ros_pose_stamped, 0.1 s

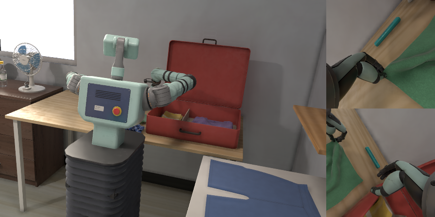R 626 -34 172, -1 0 -100, 93 36 0, 32, tips 13 17 104, 18 61 105, 4 62 105. L 629 213 45, 0 0 -100, -100 -2 0, 0, tips 12 -34 103, 15 -47 105, 3 -47 104. Base. Camera -1339 -609 748, 92 23 -31, 27 -96 8
right_pose: {position: {x: 0.6262, y: -0.0340, z: 0.1724}, orientation: {x: -0.565, y: -0.825, z: 0.001, w: 0.002}}
right_gripper: {position: 0.0324}
right_thumb: {thumb_x: 0.0127, thumb_y: 0.0167, thumb_z: 0.1043}
right_index: {index_x: 0.0178, index_y: 0.0613, index_z: 0.1055}
right_middle: {middle_x: 0.0038, middle_y: 0.0621, middle_z: 0.1050}
left_pose: {position: {x: 0.6291, y: 0.2127, z: 0.0448}, orientation: {x: -0.715, y: 0.699, z: 0.001, w: 0.001}}
left_gripper: {position: 0.0000}
left_thumb: {thumb_x: 0.0123, thumb_y: -0.0343, thumb_z: 0.1029}
left_index: {index_x: 0.0154, index_y: -0.0470, index_z: 0.1045}
left_middle: {middle_x: 0.0029, middle_y: -0.0467, middle_z: 0.1035}
base: {forward: 0.0000, left: 0.0000, turn_left: 0.000}

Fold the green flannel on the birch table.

right_pose: {position: {x: 0.6265, y: -0.0333, z: 0.1710}, orientation: {x: -0.565, y: -0.825, z: 0.002, w: 0.002}}
right_gripper: {position: 0.0326}
right_thumb: {thumb_x: 0.0126, thumb_y: 0.0169, thumb_z: 0.1043}
right_index: {index_x: 0.0179, index_y: 0.0612, index_z: 0.1055}
right_middle: {middle_x: 0.0038, middle_y: 0.0622, middle_z: 0.1050}
left_pose: {position: {x: 0.6291, y: 0.2128, z: 0.0448}, orientation: {x: -0.715, y: 0.699, z: 0.001, w: 0.001}}
left_thumb: {thumb_x: 0.0164, thumb_y: -0.0581, thumb_z: 0.0907}
left_index: {index_x: 0.0165, index_y: -0.0294, index_z: 0.0964}
left_middle: {middle_x: 0.0034, middle_y: -0.0402, middle_z: 0.1004}
base: {forward: 0.0000, left: -0.0002, turn_left: 0.000}
